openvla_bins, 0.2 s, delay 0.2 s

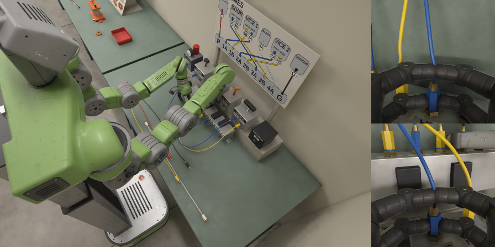R 123 -145 1195, -18 28 94, -51 -85 16, 0, tips 18 -3 129, 18 7 129, -18 12 129, -18 -11 129. L 9 -116 1279, 16 73 67, -51 -51 69, 0, tips 18 6 130, 18 -4 130, -18 -12 130, -18 12 130. Base. Camera 1049, 2 -54 -84

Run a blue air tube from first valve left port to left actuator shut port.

128 128 128 128 128 128 41 128 118 131 128 139 133 128 138 132 128 117 132 128 129 129 128 128 128 89 128 141 130 128 111 130 128 113 131 128 143 131 128 128 128
